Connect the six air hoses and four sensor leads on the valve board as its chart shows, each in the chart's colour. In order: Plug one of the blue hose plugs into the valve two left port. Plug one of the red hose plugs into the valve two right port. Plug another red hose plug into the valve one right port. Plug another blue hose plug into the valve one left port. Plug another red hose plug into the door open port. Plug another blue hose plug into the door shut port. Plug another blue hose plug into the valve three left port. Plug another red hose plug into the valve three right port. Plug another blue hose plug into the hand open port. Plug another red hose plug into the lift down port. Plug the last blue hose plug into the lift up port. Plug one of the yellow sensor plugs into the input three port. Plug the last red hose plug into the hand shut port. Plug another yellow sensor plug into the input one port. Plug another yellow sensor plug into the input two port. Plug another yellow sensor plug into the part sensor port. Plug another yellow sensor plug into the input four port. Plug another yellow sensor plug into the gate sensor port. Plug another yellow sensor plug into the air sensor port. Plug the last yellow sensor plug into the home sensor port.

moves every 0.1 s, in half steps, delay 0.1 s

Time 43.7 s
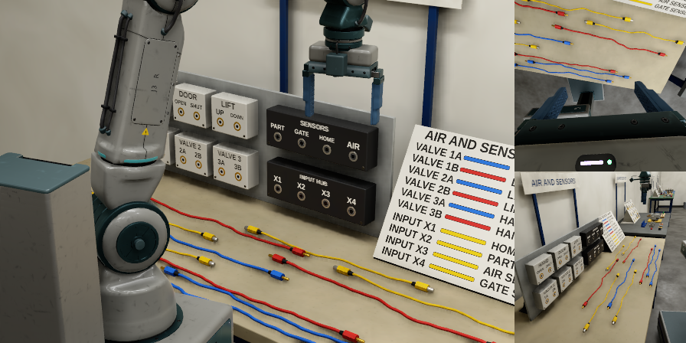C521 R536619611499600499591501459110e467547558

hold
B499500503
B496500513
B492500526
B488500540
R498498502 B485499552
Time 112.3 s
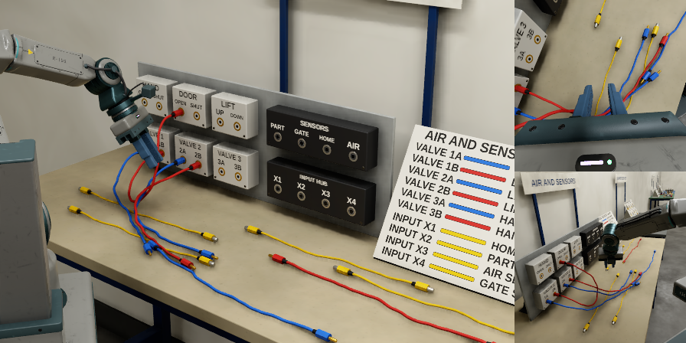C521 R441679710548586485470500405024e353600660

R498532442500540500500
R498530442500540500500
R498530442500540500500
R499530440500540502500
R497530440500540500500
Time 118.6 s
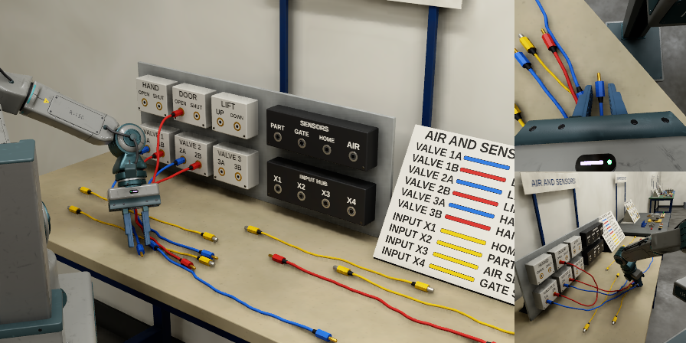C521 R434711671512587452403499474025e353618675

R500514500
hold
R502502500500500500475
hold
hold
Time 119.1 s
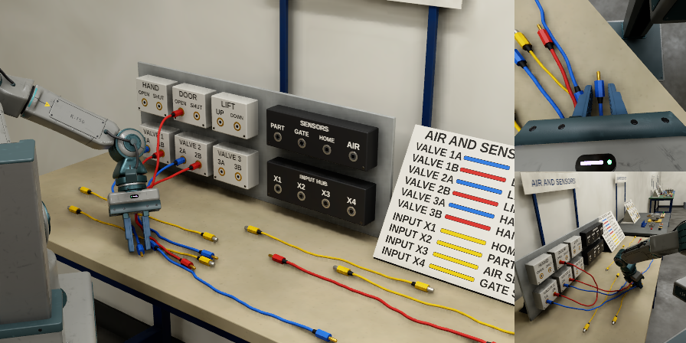C521 R434713671512587451403499474014e354619676

hold
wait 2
R500478508500496498500
R499456514500492498500
R498448518500482500500
R498454520500472500500
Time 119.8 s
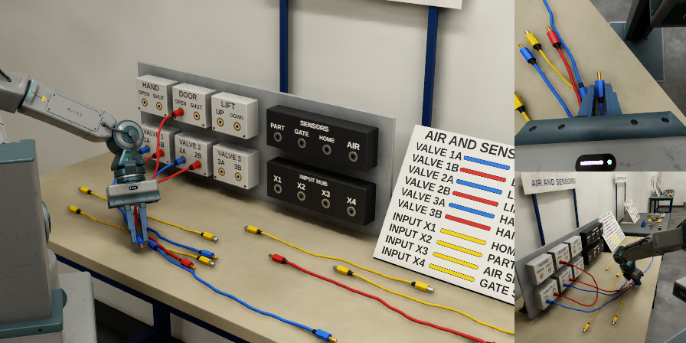C521 R434707673515587452405500470014e352617674

R499460522500468500500
R501462525500468500500
R505464532498466500500
R506462538498464500500
R505464542500462500500
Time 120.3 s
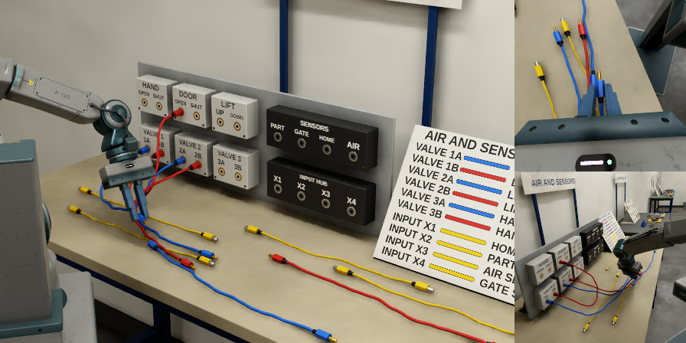C521 R434697680528586458418499443014e348610666

R507466542500462500500
R508468547500462500500
R508468549500460500500
R508470549500460500500
R508472547500462498500
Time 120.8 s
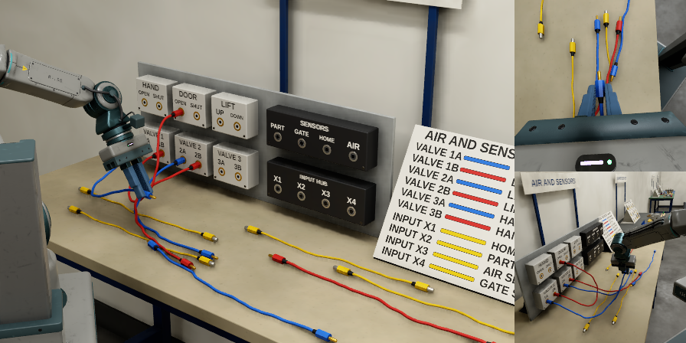C521 R436688692541587471443499418014e348603661

R508472549500462498500
R506472548500460500500
R508472549500460500500
R508470549500462500500
R508470549500462500500
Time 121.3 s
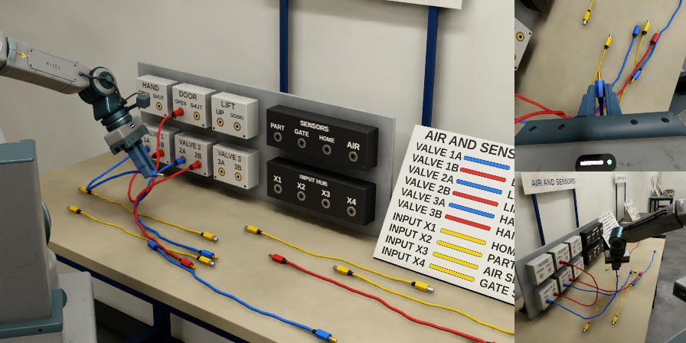C521 R438681705549586487476499403014e351597656

R508470549500462500500
R508472549502462500500
R508472549500462500500
R506472548500460500500
R506472548500460500500
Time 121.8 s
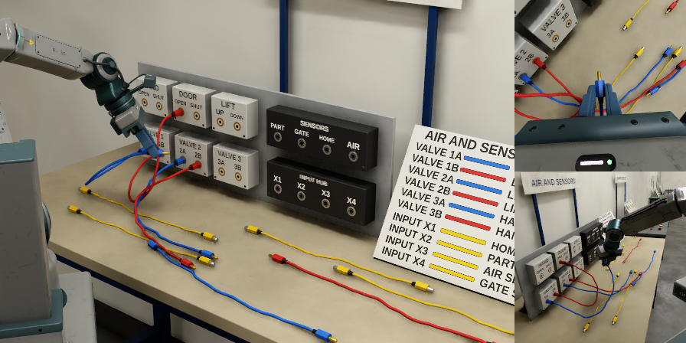C521 R440673718550587504511499401014e358591653

R504472550502462500500
R506472550502462500500
R508472551500460500500
R510476549500460500500
R514482548500462500500
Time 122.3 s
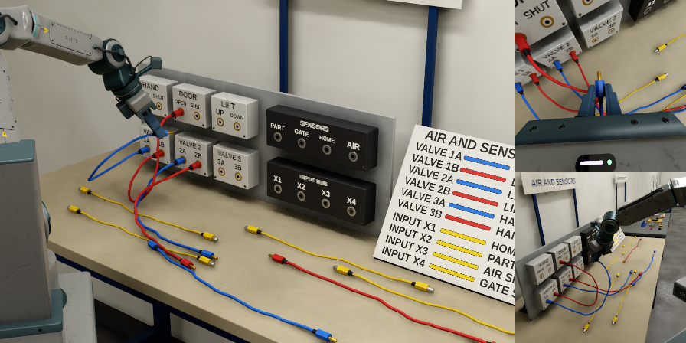C521 R442666732545587522545499411014e368585650

R516486548500464500500
R517490543500468500500
R516496538502472500500
R517500534502472500500
R519502535500474500500
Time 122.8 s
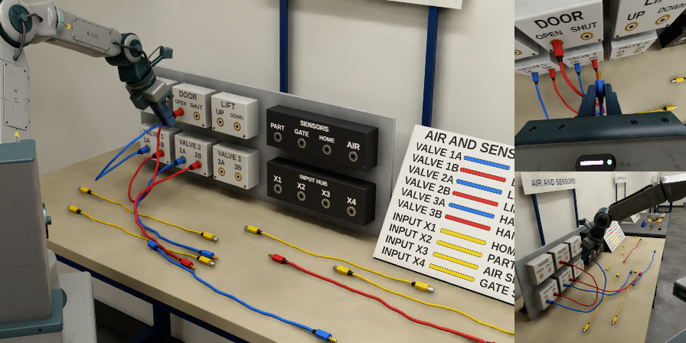C521 R446663743536587535570500428014e380584652

R523508536500484500500
R525512536
R518510522
R507502508
hold
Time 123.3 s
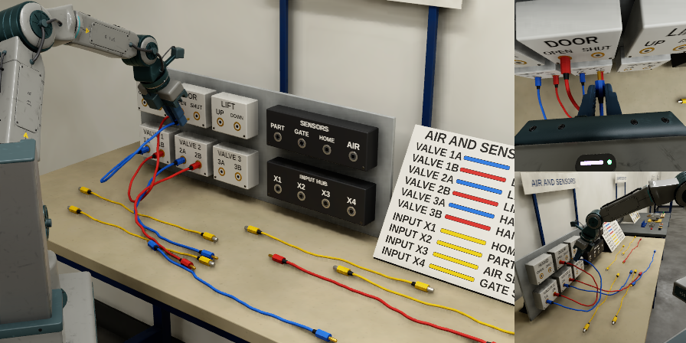C521 R451666751532587538576500435014e388587657

hold
hold
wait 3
R507502508503500497500
R511502515505500495500
R514502519
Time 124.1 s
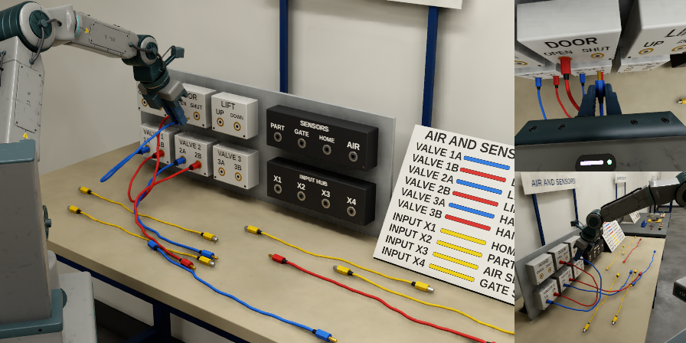C521 R452665751533586539576500435014e388588658

R516500520
R517500516
R515500516
R513498515
R511500515
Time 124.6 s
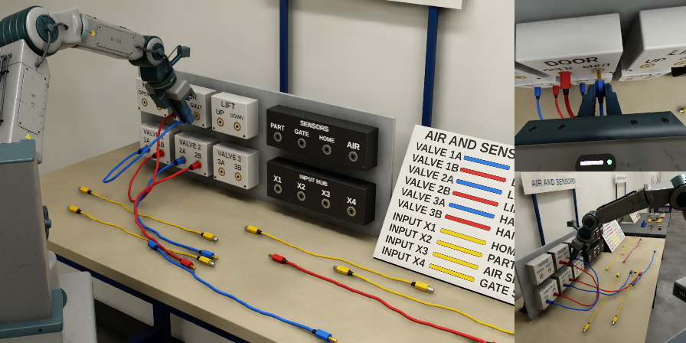C521 R456666756534585540576500435014e390591661

R515500516
R516500520
R516500520
R520500523
R518500520
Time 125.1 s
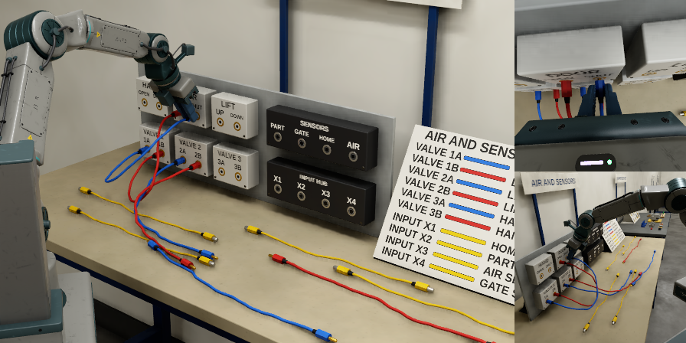C521 R458665758534586539576499435014e393594664

hold
R508500510
R503500503
R502500500
R500500498
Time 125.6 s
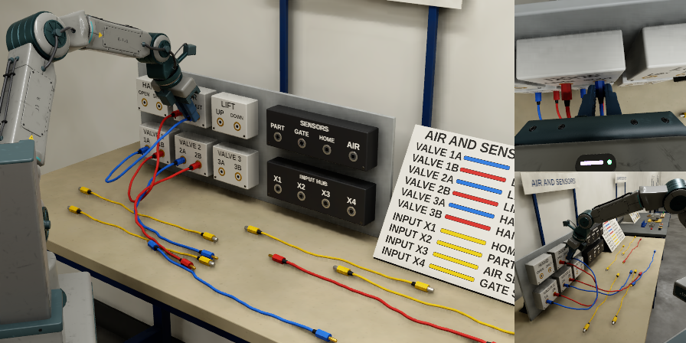C521 R458666759533586539576500435014e393594664

R500500498
R498500500
hold
hold
hold
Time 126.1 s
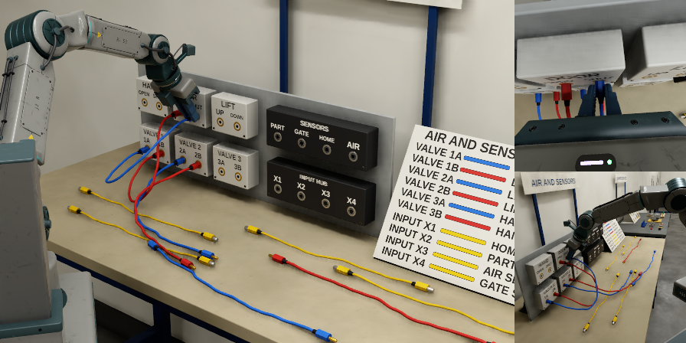C521 R458666759534585540576500435014e392593664

R498500498
R497500497
hold
hold
R500498500500500500500
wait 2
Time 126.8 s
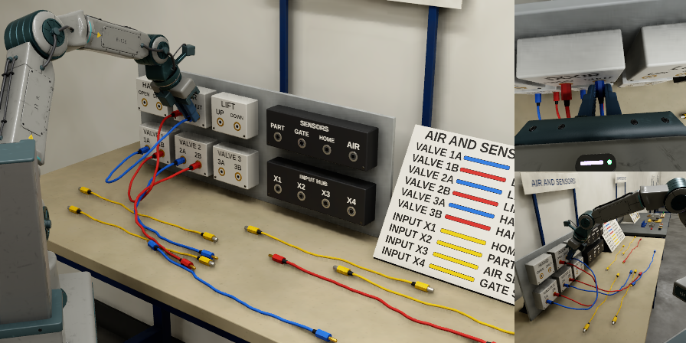C521 R458666759535585540576500435014e392593664

hold
R498500500500500500511
hold
hold
R502500498
R498492491
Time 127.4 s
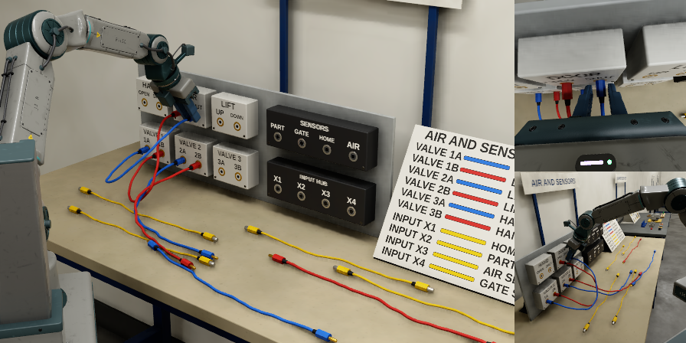C521 R458666759535585540576500435025e392593664

R483476476
R470464461500494500500
R469468446500484500500
R476484440498474502500
R484500433498466502500
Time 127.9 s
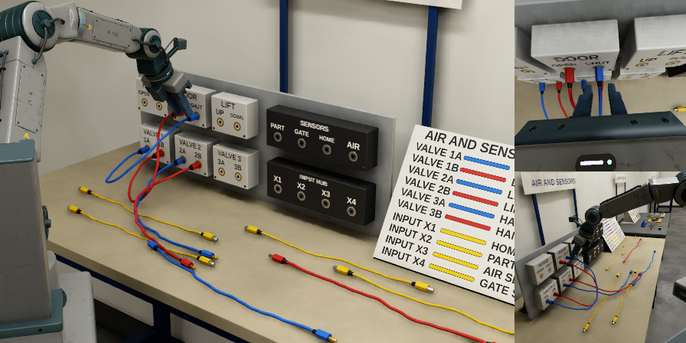C521 R453660752533585542579500439025e390586655

R485512429498462500497
R487522428498462500500
R486530430498460502500
R488536430500460502500
R487540426500460500500
